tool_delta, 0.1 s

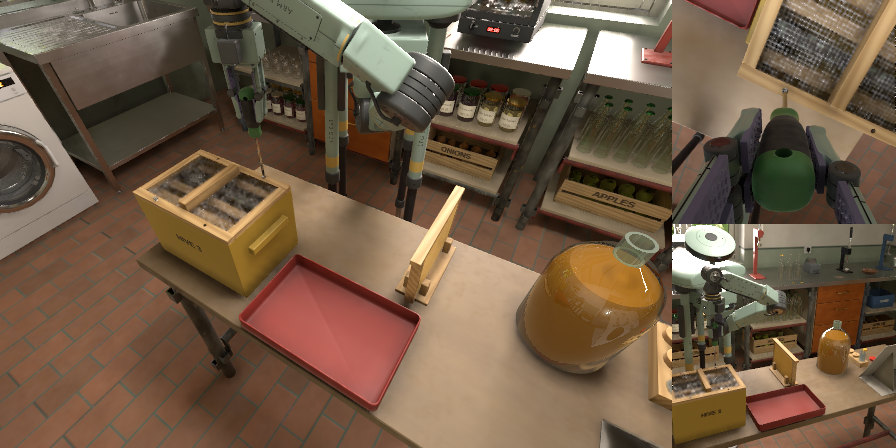R -174 317 646, 1 100 -2, -99 1 12, 31. Base. Camera 686, -1 71 71, 100 1 0

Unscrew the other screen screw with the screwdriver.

R500501500499500557484 B500500500
